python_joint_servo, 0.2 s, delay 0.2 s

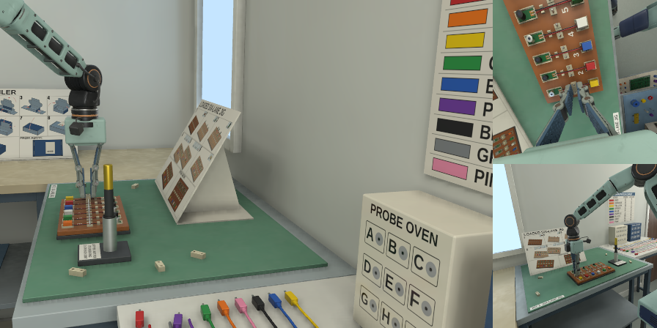R joints -13 22 28 105 -12 56 -45, 406 266 58, 0 0 -100, -100 0 0, 11. Torso joints 256. Base. Camera 396 -974 374, 33 92 -20, 94 -33 3
arm.servo_j([-0.221, 0.376, 0.484, 1.833, -0.209, 0.983, -0.782])
arm.gripper.move(0.011)
torso.move(0.256)
base.move(0.000, 0.000, 0.000)

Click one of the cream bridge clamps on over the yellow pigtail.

arm.servo_j([-0.222, 0.376, 0.484, 1.834, -0.210, 0.982, -0.780])
arm.gripper.move(0.024)
